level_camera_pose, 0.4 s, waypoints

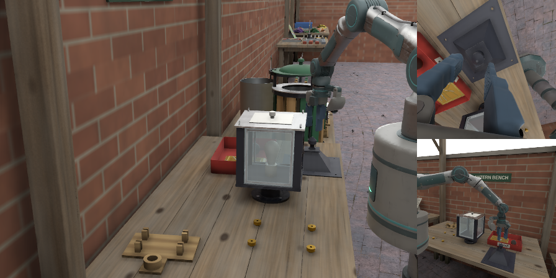R 446 511 1838, -1 100 0, 54 0 -84, 47. Base. Camera 684, 0 29 96, 100 1 0
R612628710499600500554500416047 B500500500

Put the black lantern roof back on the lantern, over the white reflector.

R610646711499600500554501416047
